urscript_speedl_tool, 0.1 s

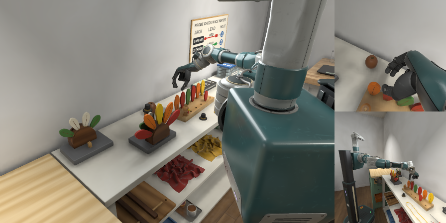R 62 461 1105, -28 93 -23, -78 -8 62, 26, tips 15 26 124, 24 67 126, 6 68 126, -10 41 66, -21 39 60. Base. Camera 619, 0 48 88, 100 0 0

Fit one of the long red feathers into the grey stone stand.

speedl(in_tool([-0.077, -0.028, 0.015, 0.00, 0.00, 0.00]), a=5)
rq_move(186)
set_thumb([0.000, 0.000, 0.000])
set_index([0.000, 0.000, 0.000])
set_middle([0.000, 0.000, 0.000])
set_ring([0.000, 0.000, 0.000])
set_little([0.000, 0.000, 0.000])
set_base([0.000, 0.000, 0.00])
